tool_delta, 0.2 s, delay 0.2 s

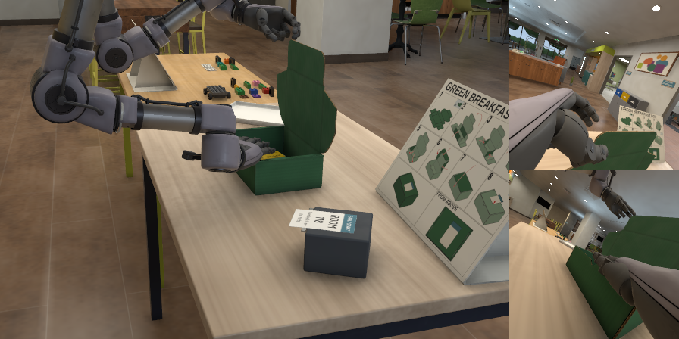R -33 512 1312, 4 87 49, 36 -47 81, 30, tips 56 104 75, 30 143 97, 5 154 102, -20 145 98, -44 122 86. L 77 220 1560, 35 49 -80, -94 18 -30, 40, tips 15 -19 125, 23 -74 126, 5 -75 125, -11 -40 66, -27 -38 59. Base. Camera 1345, 0 35 94, 100 -1 0

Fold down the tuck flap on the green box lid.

R496488522500500500501t500500500i500499501m500499501r500499500l500500500 L495501547500500500499t500500500i500500500m500500500r500500500l500500500 B500500500
